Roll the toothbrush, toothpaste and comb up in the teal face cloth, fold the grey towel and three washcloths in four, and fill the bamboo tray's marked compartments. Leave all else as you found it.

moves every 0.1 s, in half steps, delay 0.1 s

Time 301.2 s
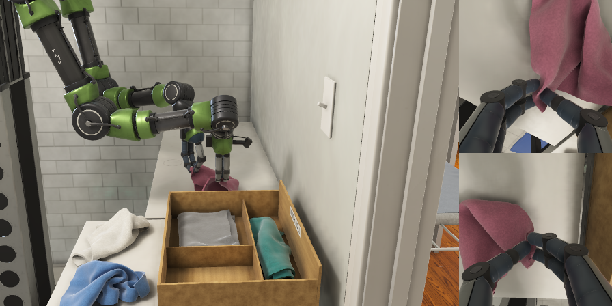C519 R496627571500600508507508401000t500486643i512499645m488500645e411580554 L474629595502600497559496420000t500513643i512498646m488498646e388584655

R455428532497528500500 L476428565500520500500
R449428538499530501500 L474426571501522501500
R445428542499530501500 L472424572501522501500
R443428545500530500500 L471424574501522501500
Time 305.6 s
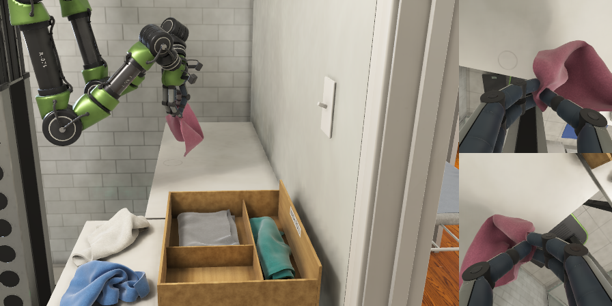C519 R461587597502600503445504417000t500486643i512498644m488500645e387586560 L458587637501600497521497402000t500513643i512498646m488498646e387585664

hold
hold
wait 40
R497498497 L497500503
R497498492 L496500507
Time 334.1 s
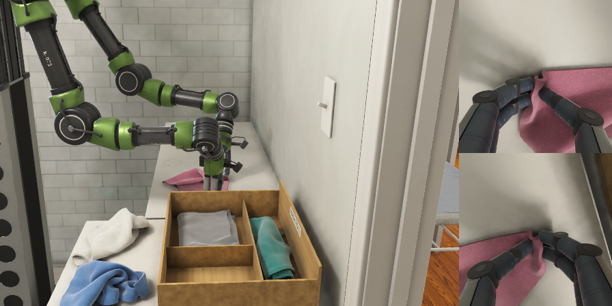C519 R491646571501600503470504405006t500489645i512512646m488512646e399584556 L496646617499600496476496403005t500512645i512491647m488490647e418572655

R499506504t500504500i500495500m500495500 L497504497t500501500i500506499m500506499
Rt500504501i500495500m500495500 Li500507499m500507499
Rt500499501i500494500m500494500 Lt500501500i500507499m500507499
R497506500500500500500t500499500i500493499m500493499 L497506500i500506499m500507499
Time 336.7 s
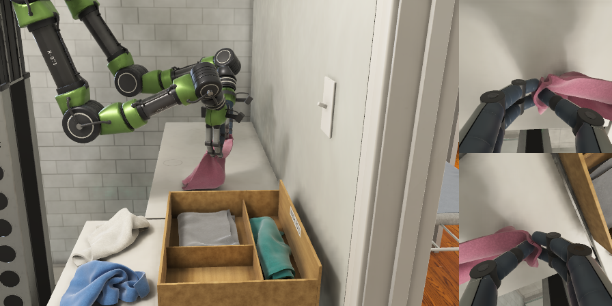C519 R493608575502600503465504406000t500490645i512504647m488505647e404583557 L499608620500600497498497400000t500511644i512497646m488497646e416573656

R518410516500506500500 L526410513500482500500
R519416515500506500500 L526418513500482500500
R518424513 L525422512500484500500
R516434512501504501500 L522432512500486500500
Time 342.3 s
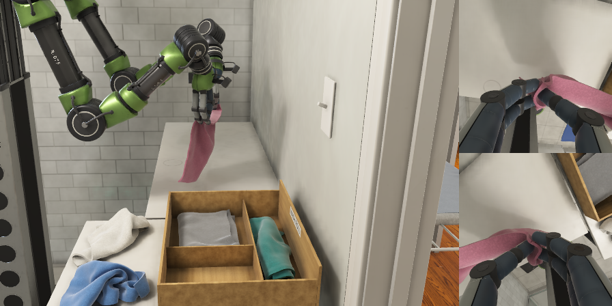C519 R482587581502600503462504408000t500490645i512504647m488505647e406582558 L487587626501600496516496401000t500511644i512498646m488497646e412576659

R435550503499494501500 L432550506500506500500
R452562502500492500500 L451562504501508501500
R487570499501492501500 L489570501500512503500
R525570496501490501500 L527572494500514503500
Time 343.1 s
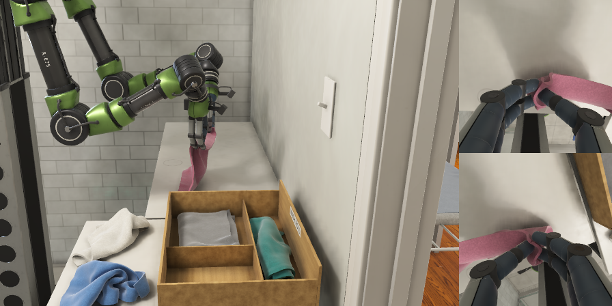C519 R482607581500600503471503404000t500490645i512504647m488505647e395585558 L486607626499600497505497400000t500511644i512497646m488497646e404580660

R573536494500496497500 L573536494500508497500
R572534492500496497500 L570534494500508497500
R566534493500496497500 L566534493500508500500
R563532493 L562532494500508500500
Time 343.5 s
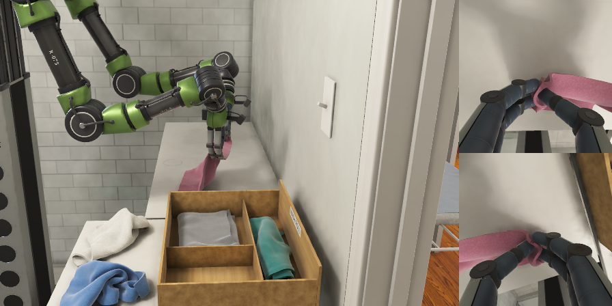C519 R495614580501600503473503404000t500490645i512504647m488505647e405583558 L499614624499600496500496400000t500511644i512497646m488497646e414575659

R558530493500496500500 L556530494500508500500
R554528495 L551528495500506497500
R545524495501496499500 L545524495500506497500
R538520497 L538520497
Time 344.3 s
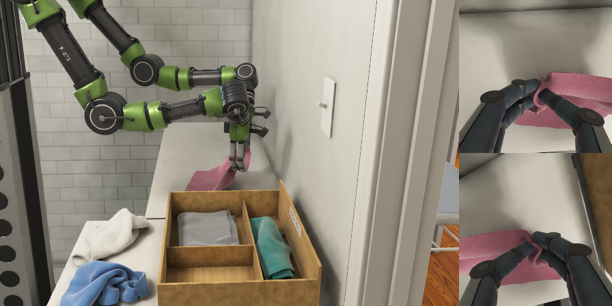C519 R509622578501600503476503403000t500490645i512504647m488505647e418577557 L514622623499600496493496400000t500511644i512497646m488497646e429564657

hold
hold
R492510500497502494500 L493510499501502493500
R483520501497504489500 L487520499501504487500
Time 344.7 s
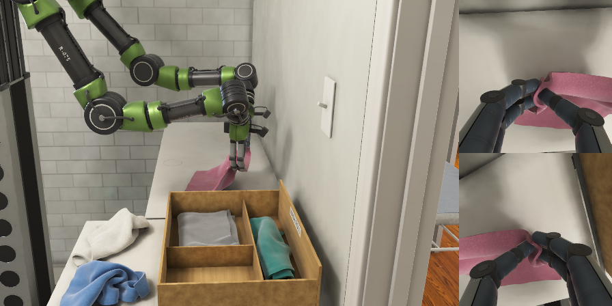C519 R509622578501600503476503403000t500490645i512504647m488505647e418577557 L514622623500600496493496400000t500511644i512497646m488497646e429564657

R470530503496504483500 L477530501499504480500
R463530505495504479500 L470530503497504476500
R455528505493504475500 L460528502497502473500
R448522507492502471500 L452522505498500469500
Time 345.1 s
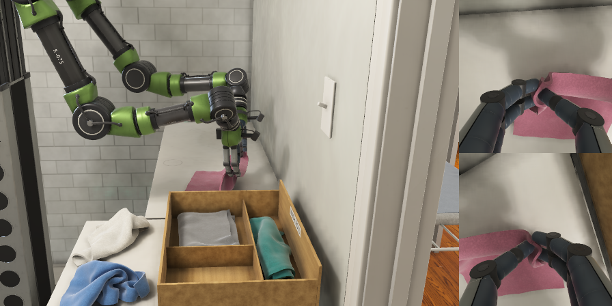C519 R504627578513599500474503404000t500490645i512504647m488505647e406582558 L510627623513599495491497400000t500511644i512497646m488497646e419572658

R440520510490502467500 L442520507497500465500
R434516510490502464500 L434518510495498463500
R431518510491502462500 L430518509497498462500t500471483
R432518509490502461500 L431518510495498461500
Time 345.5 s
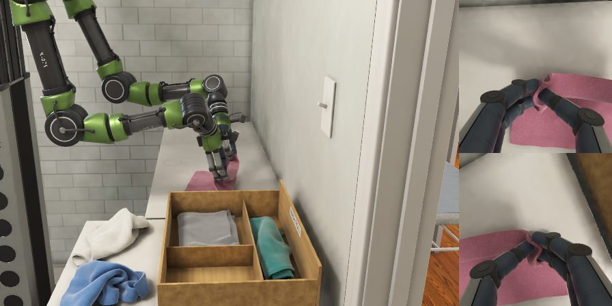C519 R496630580530595495473503404000t500490645i512504647m488505647e391586558 L502631624531595494491497400000t500511644i512497646m488497646e404580660

R435522509490500461500 L435520509495500461500
R441524509488500462500 L441524509495500461500
R447526508490500464500 L445526507497500465500
R452528508491502468500 L451528507498498466500
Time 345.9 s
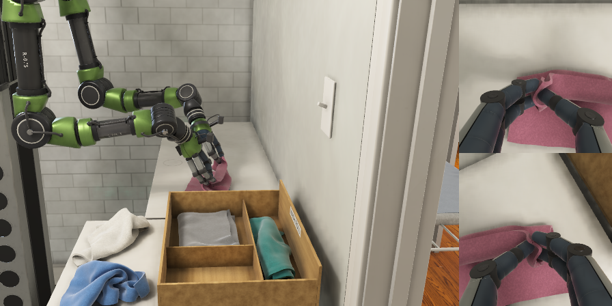C519 R486634581551586489474503404000t500490645i512504647m488505647e370587555 L491634625551585492490496401000t500511644i512497646m488497646e382586664

R459528506493502472500 L459528506497498470500
R466524504495500476500 L466526504497498473500
R479516502496500483500
R489508501 L489508503500500492500
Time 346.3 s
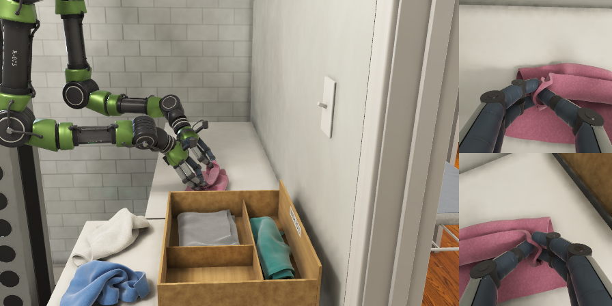C519 R479638582563576485473504404000t500490645i512504647m488505647e357585552 L485638626565575492491497400000t500511644i512497646m488497646e368587667

hold
hold
hold
hold
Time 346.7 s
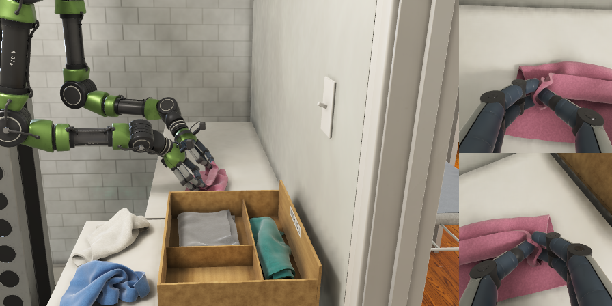C519 R479639582565574485473504404000t500490645i512504647m488505647e355585551 L485639626567574491491497400000t500511644i512497646m488497646e365587667

R511488497500500506500 L511488497500500506500
R527478494502500510500 L527478494502500510500
R545468492504500514500 L545470492501500514500
R555468493505500518500 L555468493501502520500
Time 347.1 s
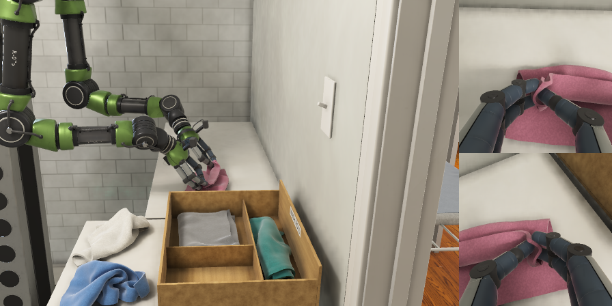C519 R481637581563577485473503404000t500490645i512504647m488505647e358585552 L487637626564576492491497400000t500511644i512497646m488497646e368587667

R563470490505498521500 L565472491501502523500
R569478490505498524500 L570478491503502527500
R573488488507498528500 L575488489503500530500
R576496488507500531500 L575494489504500531500
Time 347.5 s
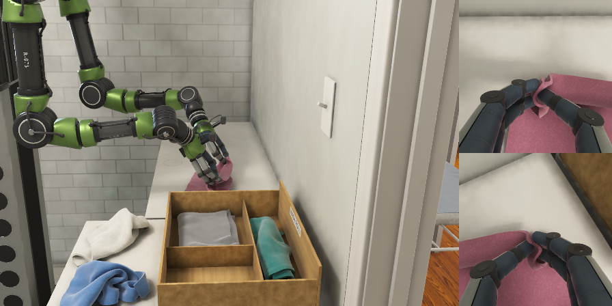C519 R492633580553584488474503404000t500490645i512504647m488505647e371587556 L498633624553584492490496401000t500511644i512497646m488497646e383586664

R575500489508500529500 L573500491504500528500
R569504490507500522500 L569504492503502524500
R558506490504500514500 L559506491
R546508494 L546506494
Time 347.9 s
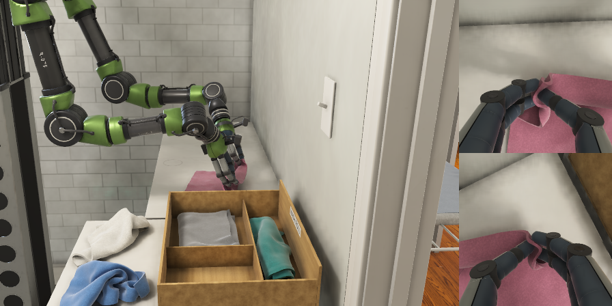C519 R505634578539592492473503404000t500490645i512504647m488505647e390586558 L511634623539592493490497401000t500511644i512497646m488497646e404580660

R528504496 L528504496
L511500499500500500500
hold
hold
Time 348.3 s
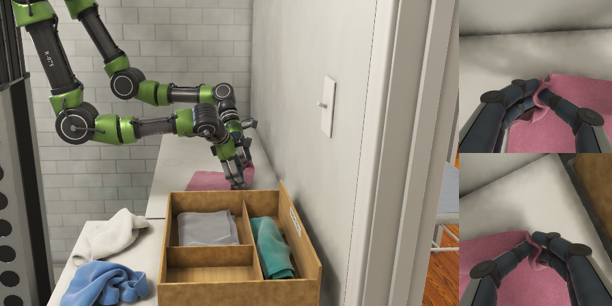C519 R510635577537593492473503404000t500490645i512504647m488505647e398585558 L516635622537593493490496401000t500511644i512497646m488497646e412576659

hold
R490492502500498492500 L492492500500498492500
R483484504496496483500 L482484502499498483500
R471478506496496475500 L469478504497498473500
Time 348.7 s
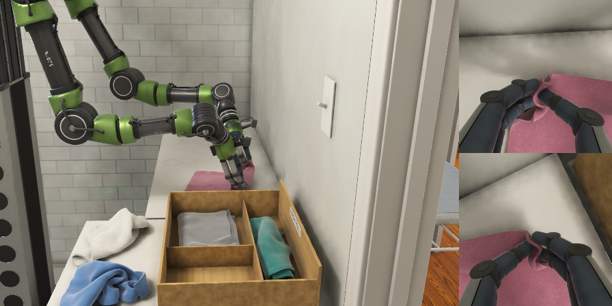C519 R510634577539592492474503404000t500490645i512504647m488505647e397585558 L516634622539592493491496401000t500511644i512497646m488497646e411576659

R464476507493496469500 L462476506497498468500
R455482508491498465500 L456482506495498463500
R452490508490498461500 L452490505495500461500
R449496508489500458500 L448496507495500458500
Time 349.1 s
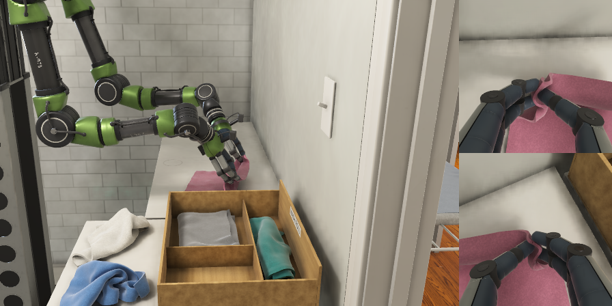C519 R504631579555583490476504403000t500490645i512504647m488505647e385587557 L510631623556583492491496400000t500511644i512497646m488497646e397582661

R447500508491500457500 L444500508495498455500
R442502510489500455500 L442502507496498453500
R441506509489502455500 L441506509496498453500
R442510510489502455500 L442512507495498455500
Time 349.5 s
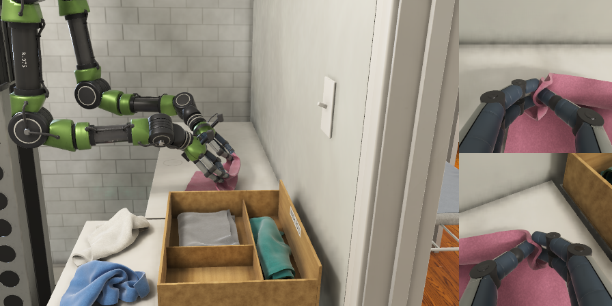C519 R494631580576563485477504403000t500490645i512504647m488505647e364586554 L500631624577563490490496401000t500511644i512497646m488497646e374587665

R447518508491502457500 L447518508496498456500
R455520505493500464500 L455520508495498463500
R463520502493500472500 L465520506497498470500
R470516500493502478500 L471518506497498476500
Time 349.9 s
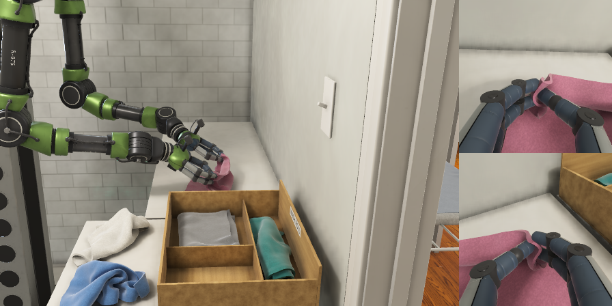C519 R487633581587546482478504403000t500490645i512504647m488505647e356585551 L493633625588546490491496401000t500511644i512497646m488497646e365587667

R476516503493502480500 L475516504499500480500
R477516501495502485500 L478516504499500483500
R479516502496500486500 L482514502499500486500
R483512501498500487500 L483514504499500489500
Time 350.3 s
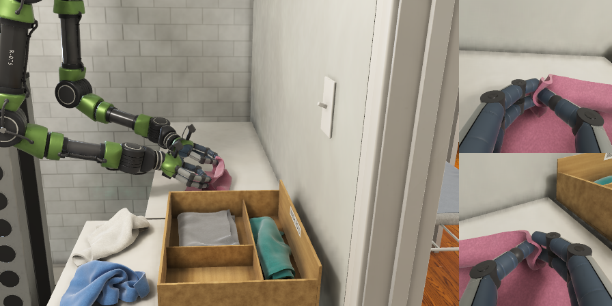C519 R483636581591536480477504403000t500490645i512504647m488505647e353584548 L489636626593535490490496401000t500510644i512497646m488497646e360587669

R489508501 L487508502500500492500
hold
hold
R499498499499500499500
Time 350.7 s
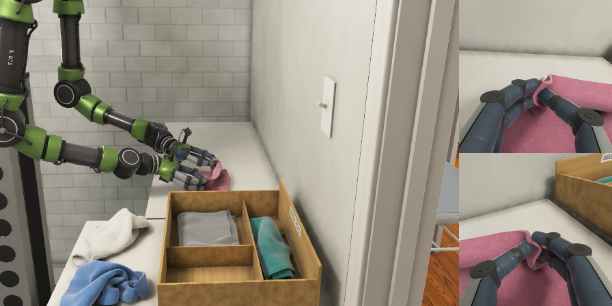C519 R482637582593531480477504403000t500490645i512504647m488505647e353584548 L487637626595531490490496401000t500510644i512497647m488497646e359587669

hold
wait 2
R497498500 L499498501
R496498499t500526485i500482489m500481489 L499498504t500477487i500519489m500518489
R496498496501500501500t500508494i500499496m500498496 L497498506t500493496i500501496m500501496
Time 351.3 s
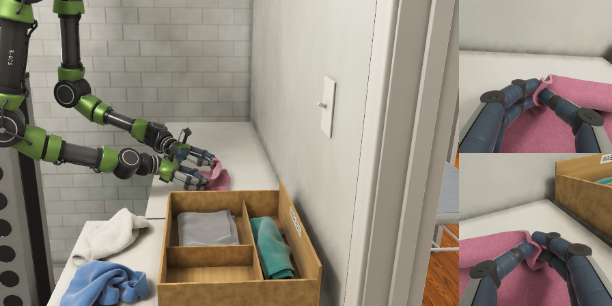C519 R482637581593531479477504403000t500490645i512504647m488505647e353584548 L487637626595531490490496401000t500510644i512497647m488497646e359587669

R494498495500500503500t500490500i500515500m500514500 L496500507t500509501i500484500m500485500
R493498493500500503500t500485501i500518500m500517500 L493500507t500514502i500481500m500481500
R493498493500500503500t500483502i500519501m500518501 L495498509t500516503i500481501m500482501
R493500493t500491501i500510501m500509501 L495498506t500509501i500490500m500490500
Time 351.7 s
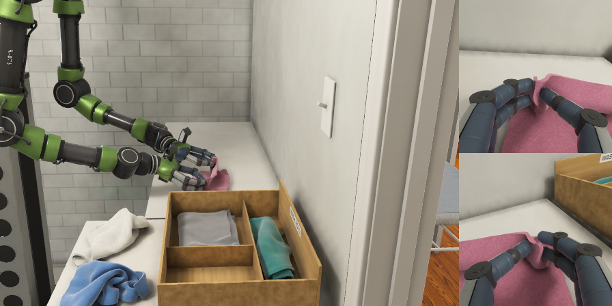C519 R481637581592532480477504403014t500483645i512515646m488515646e352584548 L487637627595531490490496401014t500517644i512485646m488485646e359587669

R494498495500500503500t500498500i500503500m500503500 L496498507t500502500i500497500m500497500
R494498495i500499500m500499500 Li500501500
R496498496 L496498504
R497498497501500501500
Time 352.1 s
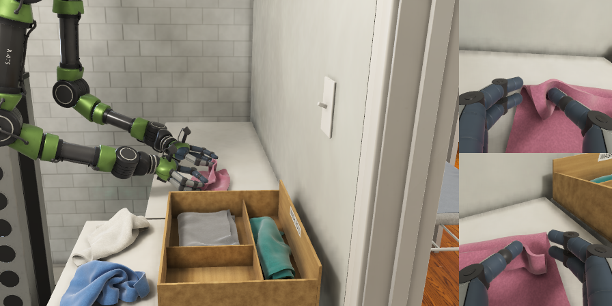C519 R480637580592534480477503403032t500475645i512524646m488524646e351583547 L486637628595531490490496401032t500525645i512476646m488476646e358587669

hold
R499498499 L499500501
L499500501
hold
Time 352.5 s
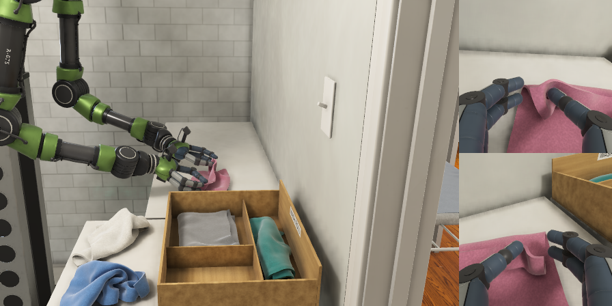C519 R480637579592534480477504403030t500475645i512523646m488523646e350583548 L486637628595531490490496401031t500524645i512477647m488476646e358587669

hold
R489498501500500503500 L489498503500500503500
R479498500502500507500 L478496507502500507500
R467494500502500510500 L468492509501500511500
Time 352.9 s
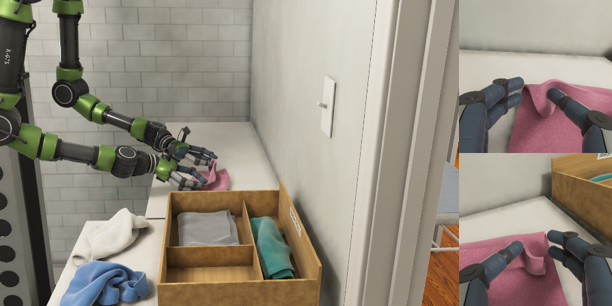C519 R479637579591535480477504403030t500475645i512523646m488523646e350583547 L486637629594532490490496401031t500524645i512477647m488476646e357587669

R462490500504500514500 L462488509501500514500
R459486501504500517500 L461484510502500518500
R459482501505500518500 L461482510502500521500
R462478500505500518500 L462478509503500524500
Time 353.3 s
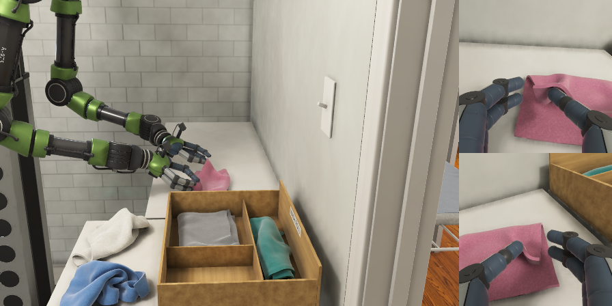C519 R473636579588543481477504403030t500475645i512523646m488523646e345581545 L479635630591540490491497401031t500524645i512477647m488476646e351586670

R465474500504500520500 L466474507503500524500
R472472501504500517500 L471472506502502521500
R476476500502500515500 L479472505502500518500
R484484499502500510500 L486482504502500513500
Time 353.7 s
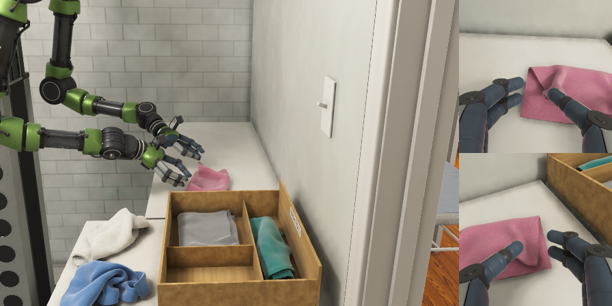C519 R467632580583553482477504403030t500475645i512523646m488523646e340579543 L474631631585552490490497401031t500524645i512477647m488476646e346584671

hold
L497498500500500503500
hold
hold
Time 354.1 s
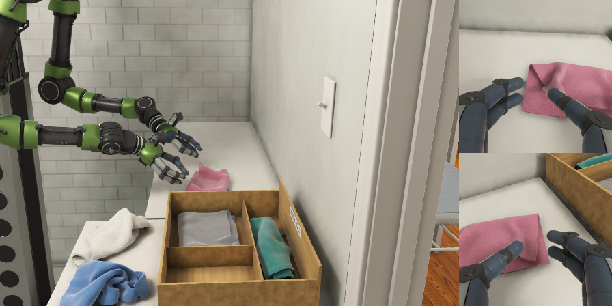C519 R466630580581555483477503403030t500475645i512523646m488523646e338578542 L472630632582556491491497400031t500524645i512477647m488476646e345584671

hold
hold
hold
R500500500
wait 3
R501494501502500507500 L499502510
R504488501504500514500 L497506521500500503500
